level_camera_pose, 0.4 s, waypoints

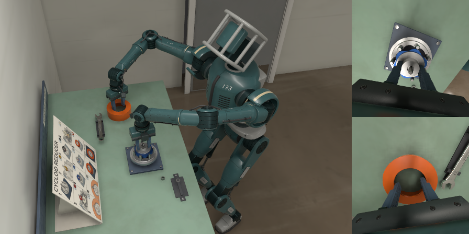R -276 1353 1524, 0 100 0, -73 -1 -69, 49. L -120 1312 1196, 1 100 0, 94 -1 34, 40. Base. Camera 1408, 2 68 73, 100 -3 0
R431838631500600500427499431049 L470828549501600500594499534040 B500500500

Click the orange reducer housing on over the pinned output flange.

R431839631500600500427499431070 L470828549501600500594499534051
